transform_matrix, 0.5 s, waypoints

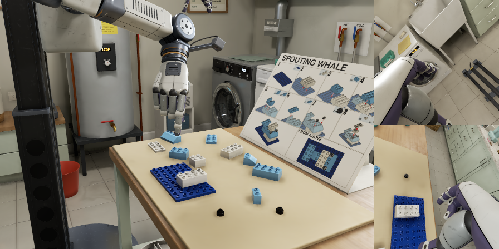R 274 -548 150, 0 0 -100, -32 -95 0, 52, tips 15 1 125, 15 93 126, 6 44 74, -10 40 66, -22 39 59. L 561 255 400, 0 0 -100, -100 0 0, 96, tips 15 12 123, 21 -106 124, 4 -106 125, -13 -107 122, -28 -104 102. Base. Camera 93 -1267 390, 25 92 -31, 96 -27 0
right matrix: 0.946 -0.325 0.004 0.274 -0.325 -0.946 -0.005 -0.548 0.005 0.003 -1.000 0.150; gripper: 0.052; thumb: 0.015 0.001 0.125; index: 0.015 0.093 0.126; middle: 0.006 0.044 0.074; ring: -0.010 0.040 0.066; little: -0.022 0.039 0.059
left matrix: 0.002 -1.000 0.000 0.561 -1.000 -0.002 0.001 0.255 -0.001 0.000 -1.000 0.400; gripper: 0.096; thumb: 0.015 0.012 0.123; index: 0.021 -0.106 0.124; middle: 0.004 -0.106 0.125; ring: -0.013 -0.107 0.122; little: -0.028 -0.104 0.102
base: 0.000 0.000 0.000

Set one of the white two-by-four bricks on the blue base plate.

right matrix: 0.652 -0.758 0.003 0.283 -0.758 -0.652 -0.006 -0.572 0.006 0.001 -1.000 0.114; middle: 0.006 0.044 0.075; ring: -0.010 0.040 0.065; little: -0.021 0.039 0.059
left matrix: 0.001 -1.000 0.000 0.560 -1.000 -0.001 0.000 0.255 0.000 0.000 -1.000 0.400
